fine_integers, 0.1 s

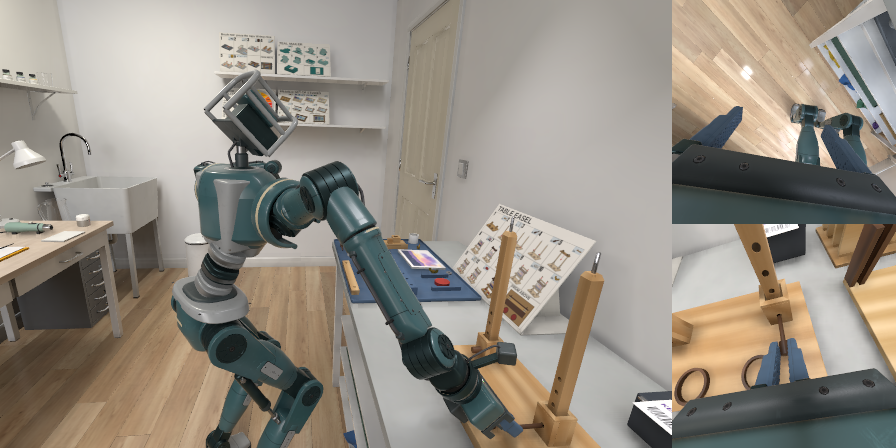R 99 -800 58, 61 -42 -67, -57 -82 0, 12. L 330 332 135, 0 0 -100, 0 -100 0, 110. Base. Camera -414 -938 514, 63 72 -28, 76 -65 3
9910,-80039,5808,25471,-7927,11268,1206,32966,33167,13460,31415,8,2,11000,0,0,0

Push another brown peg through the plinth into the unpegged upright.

10398,-80340,5797,25367,-7880,11394,0,32960,33174,13460,31413,10,3,11000,12,11,1
